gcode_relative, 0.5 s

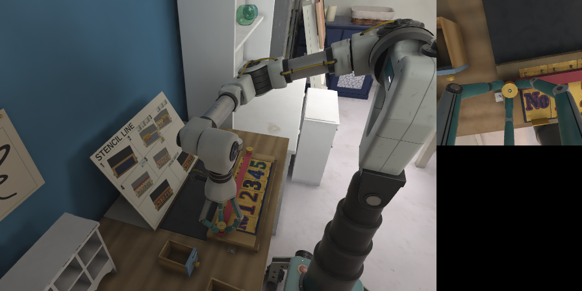R 366 187 54, 0 0 -100, -56 -83 0, 21, tips 0 -16 199, 15 9 199, -14 8 199. Base. Camera 176 634 716, 32 -73 -60, -92 -39 -2

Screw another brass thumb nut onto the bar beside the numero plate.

G91 G1 X0.6 Y0.5 Z-0.5 A0.3 B0.2 C-59.1 S6.0
M100 (middle) 1.0 1.0 0.0
